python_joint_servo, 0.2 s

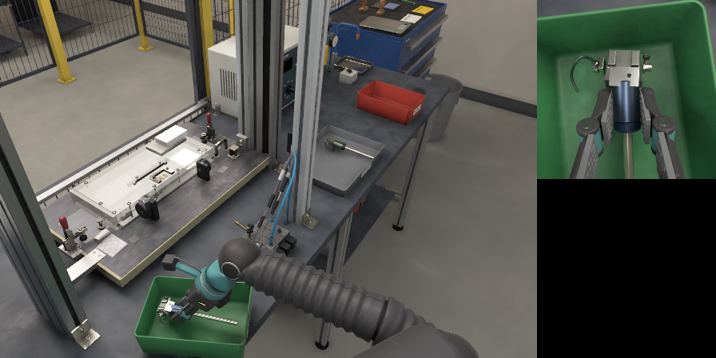R joints -55 -6 91 10 62 162, 321 432 895, 19 53 -82, 94 -33 1, 22. Torso joints 137. Camera -245 358 1687, 77 -15 -62, -18 -98 1
arm.servo_j([-0.959, -0.103, 1.589, 0.167, 1.076, 2.833])
arm.gripper.move(0.022)
torso.move(0.137)

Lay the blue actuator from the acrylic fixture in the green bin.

arm.servo_j([-0.958, -0.110, 1.627, 0.171, 1.044, 2.825])
arm.gripper.move(0.000)
